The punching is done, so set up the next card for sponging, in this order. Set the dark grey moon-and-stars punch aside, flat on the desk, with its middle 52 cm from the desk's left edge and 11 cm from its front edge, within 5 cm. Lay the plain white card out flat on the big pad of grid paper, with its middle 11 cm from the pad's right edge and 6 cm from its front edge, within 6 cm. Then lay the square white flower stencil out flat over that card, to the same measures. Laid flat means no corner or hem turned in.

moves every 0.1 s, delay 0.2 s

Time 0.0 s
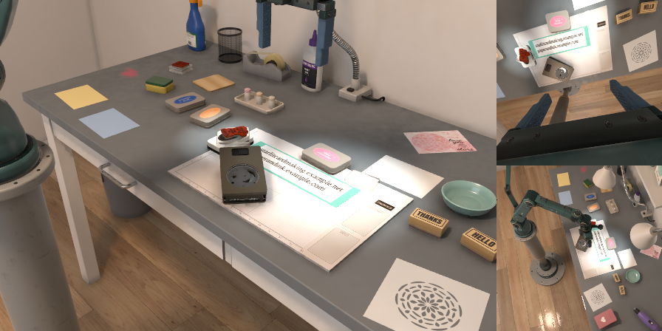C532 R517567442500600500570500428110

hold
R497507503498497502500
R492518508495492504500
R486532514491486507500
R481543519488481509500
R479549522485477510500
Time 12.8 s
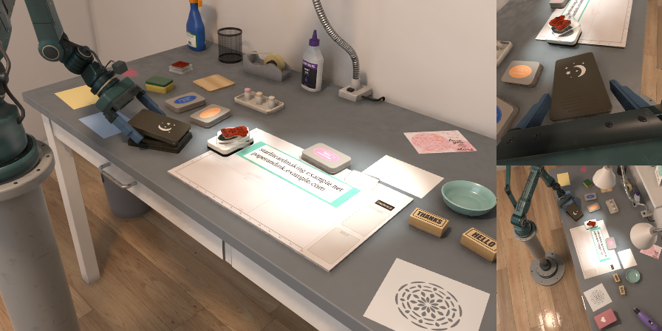C532 R442634512570567477469500405110

R534460491500503502500
R554478486500503503500
R565491483501503502489
R571499481501503502500
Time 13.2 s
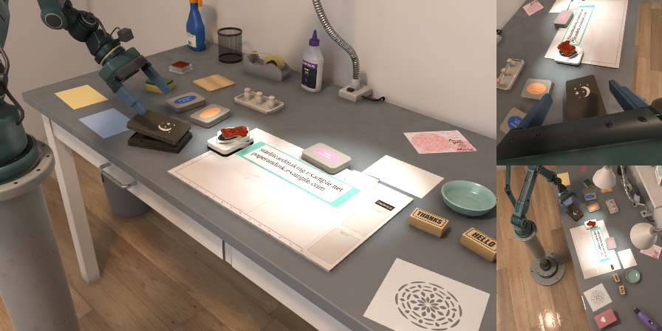C532 R453618509567570475466500406107

R570501481501503502495
R571501482501502502500
R571501482501502503494
R571500481501502502500
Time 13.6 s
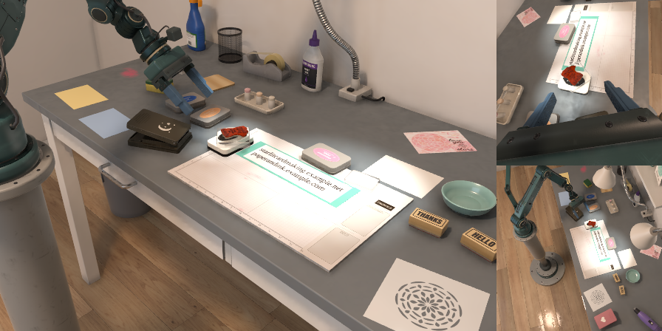C532 R480617502564572473462500408091

R571500482502503502495
R571500482502503502500
R571501482501503503494
R569503482501502502500
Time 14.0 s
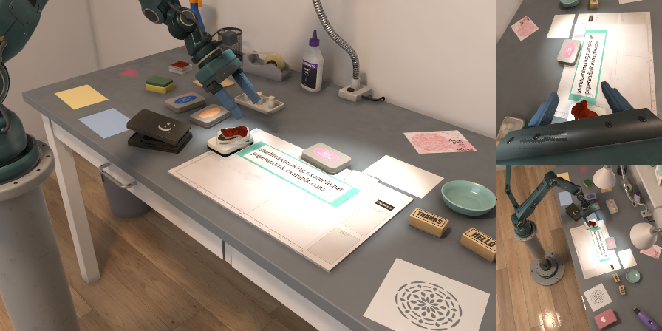C532 R508618494560575472458500409080

R569505483501502502493
R566509483502502502500
R563513484502503502491
R559518485501503502500
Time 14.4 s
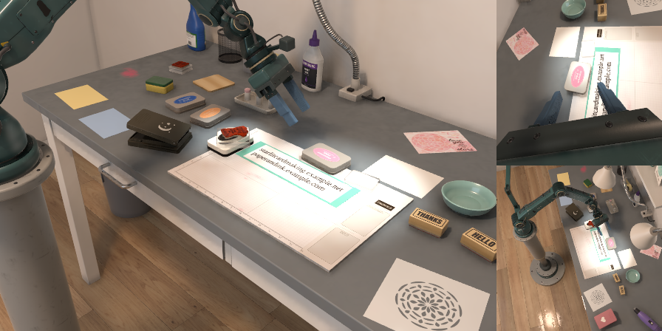C532 R534619487557577471455500411067

R557522486501502502491
R551525487501502502500
R545526489501502501493
R538525491501501501500
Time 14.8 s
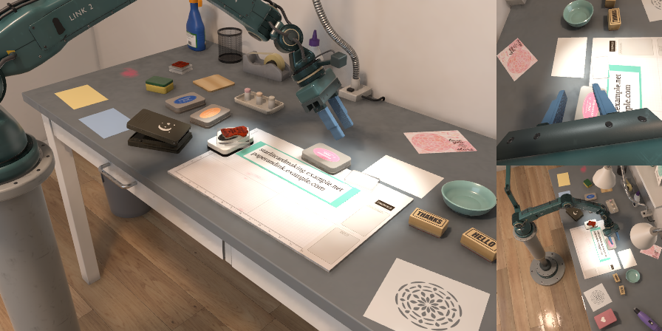C532 R556627481553580471452500412049

R531522493501501501500
R525518495
R517514497
R510508498
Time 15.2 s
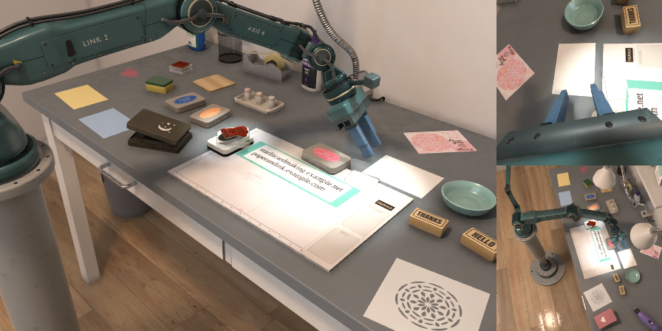C532 R569636478551581471450500413042

R505503499
hold
hold
hold
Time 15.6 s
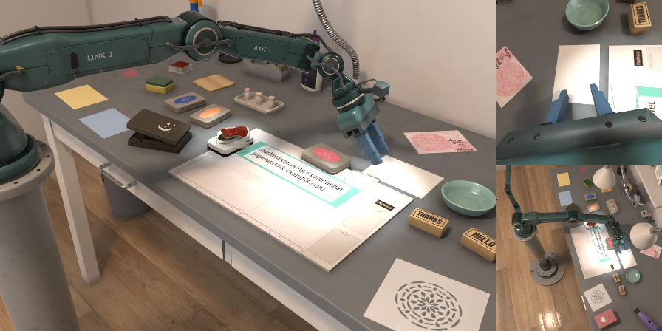C532 R572638477551581471451500413042

R501506501
R503510501
R503514500
R501511499501501500500
R499510499
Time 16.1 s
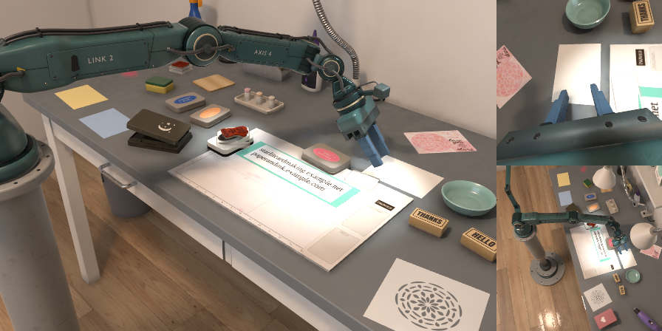C532 R573640477551581471451500413042

R499508500
R500507500
R501506500499497500497
R501506500499494501500
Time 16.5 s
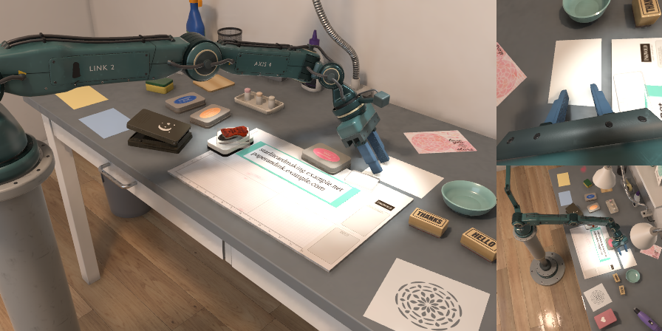C532 R573643477551581471450501414042

R501506499500491501500
R499506497500488501500
R498506497500485501500
R498506496500482501500
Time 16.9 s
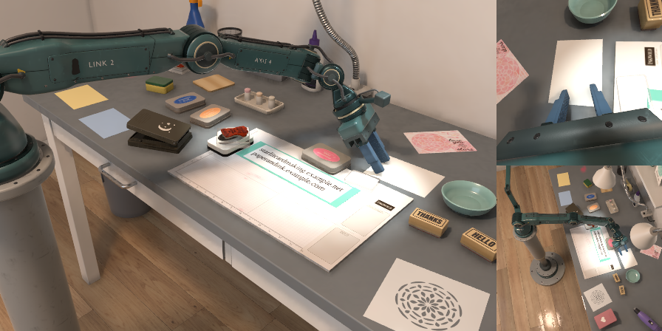C532 R573643477554580474457500410040

R498506496500480501500
R499506495500479502500
R499506496500479502500
R500506496500480501500
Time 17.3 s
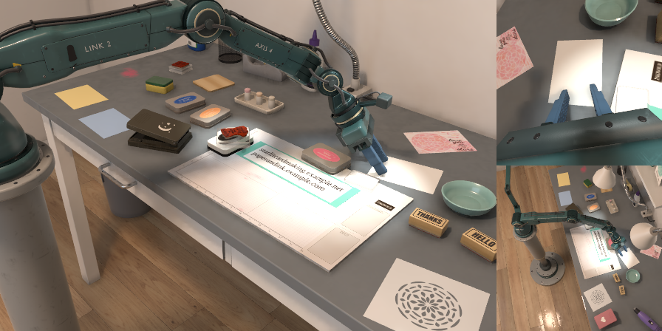C532 R573643476559580488480500402040

R500506496500481501500
R500506496500483501500
R500506496500486502500
R500503497500492501500
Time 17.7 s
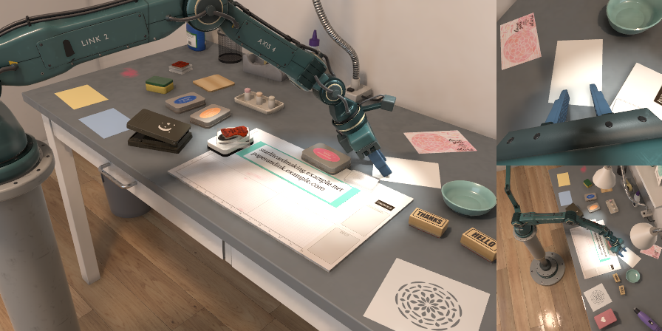C532 R574643475560580503505500400040

R500498498500497501523
R506494500500503500500
R515489501500508498540
R523491503500512497540
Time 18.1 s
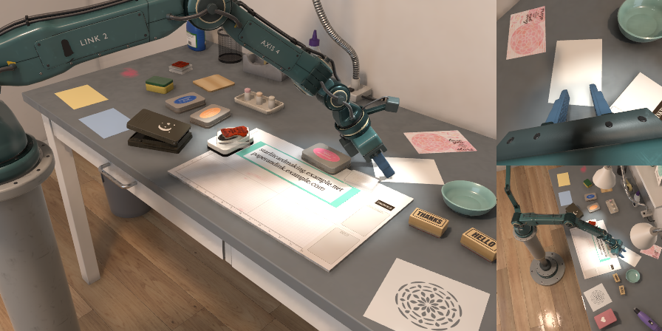C532 R574643475558581509515500401039

R526495503500514496540
R525499503500514496540
R519500502500511497531
R512500502500508498500
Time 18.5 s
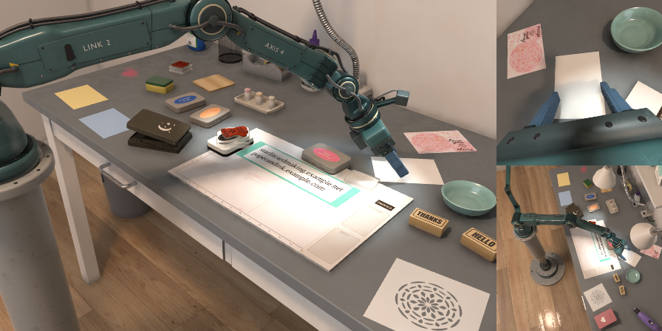C532 R583640475562578499499500400079

hold
hold
hold
hold
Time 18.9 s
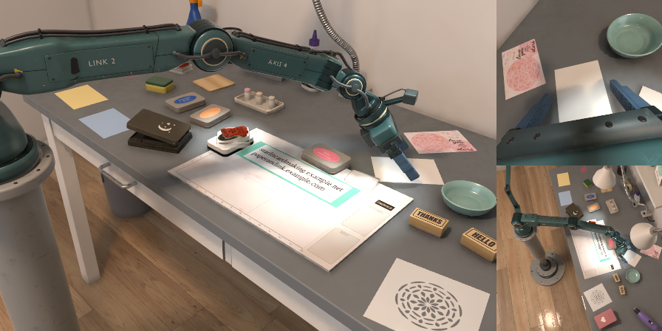C532 R587640476564577493489500401110

hold
R501504500
R501509500
R500511500
R500509500
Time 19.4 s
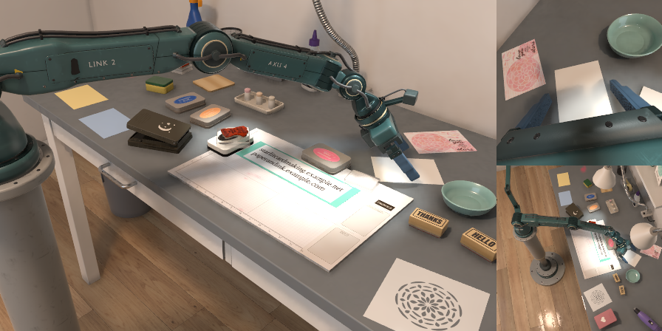C532 R587642476564577493490500401110

R500507501
R500506500
R500507500
R500507500500500500474
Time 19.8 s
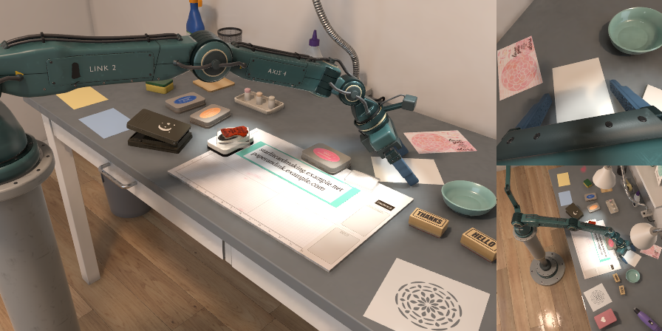C532 R587643476564576493489500401110

hold
hold
hold
hold
hold
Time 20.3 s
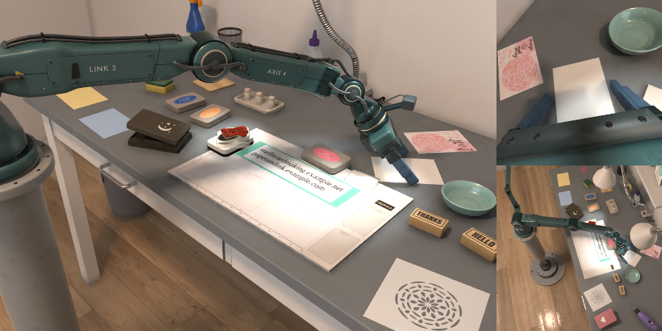C532 R587643476564576493489500401091

hold
hold
R499498500
R498488499
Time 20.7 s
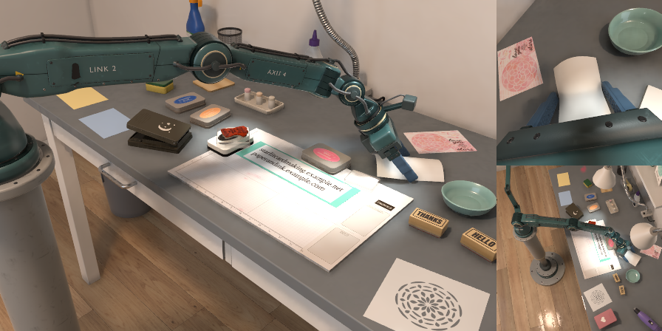C532 R588643476564576493489500401084

R497475498
R496467497
R494466496
R493469495
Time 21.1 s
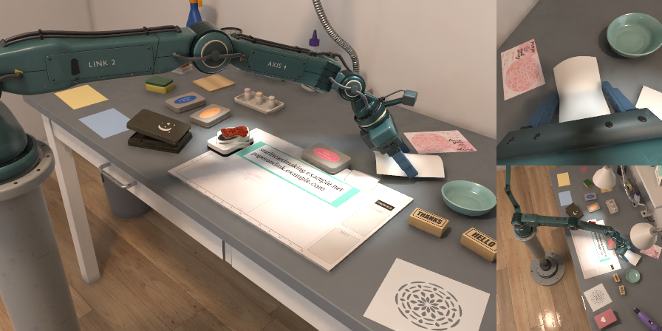C532 R587638476564576493489500401084

R495477496
R497488498
R499495499
hold
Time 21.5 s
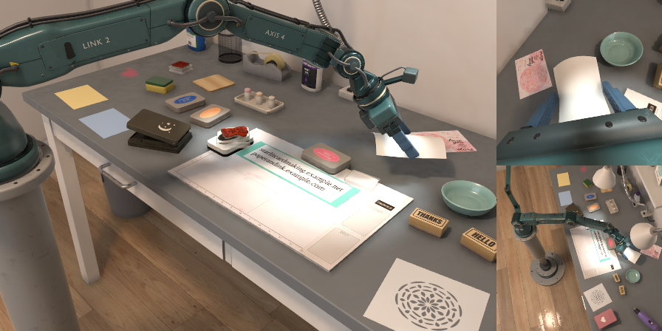C532 R585627474564576493490500401084

hold
hold
R492498493500503500500
R484494484500506500500
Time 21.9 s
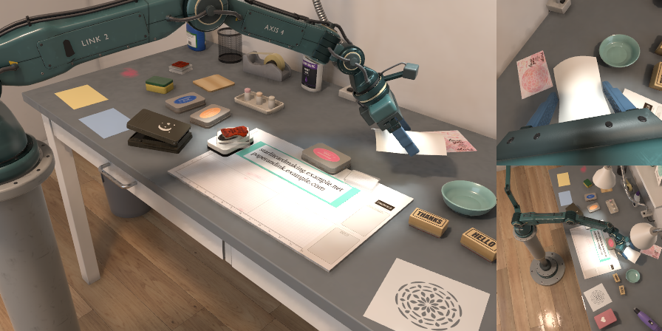C532 R584626474564577493489500401084

R474492475500509500500
R468493469500511500500
R464496465500513500500
R462499463500514500500
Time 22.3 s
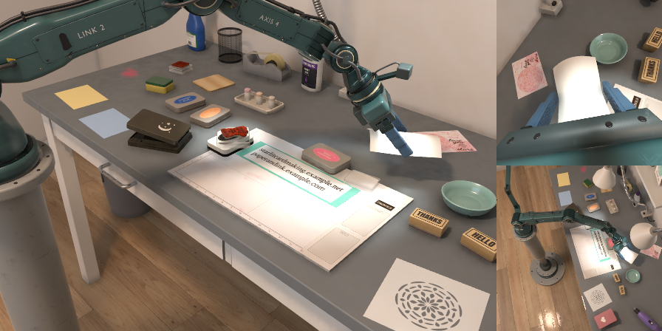C532 R577624468563576488481500402084

R460501462500514501500
R460501462500514501500
R460501462500514501500
R460501462499515500500
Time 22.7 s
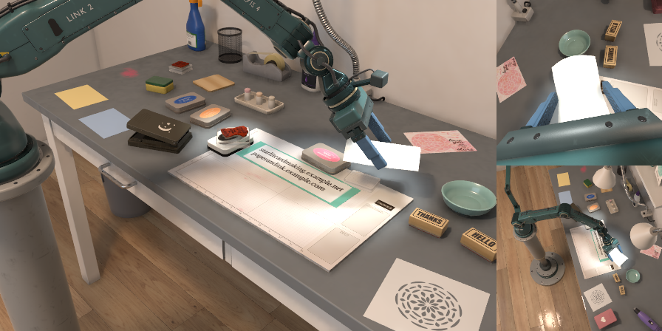C532 R562624454560577477464500407084

R460501463499514500500
R460502463500514500500
R460505465500514501500
R462509470500513500500
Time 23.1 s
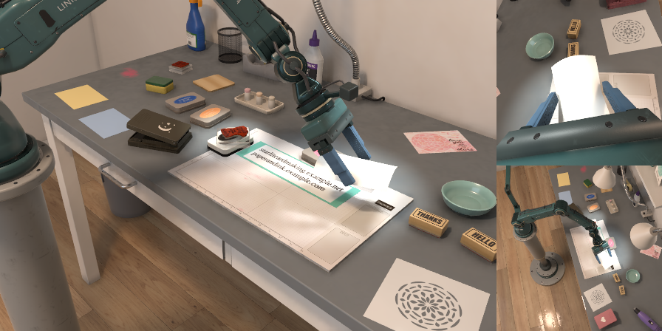C532 R547624439555576466447500415084

R465515477500512500500
R469520484500510500500
R475524492499508501500
R482525498499505501500
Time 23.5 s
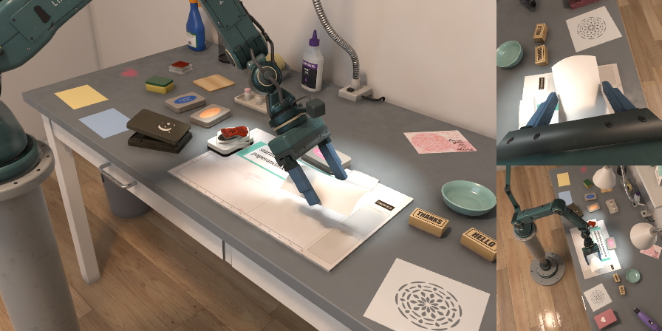C532 R532628428548577458433501425084

R488525502
R492522504
R495517504
R498511503501500500526
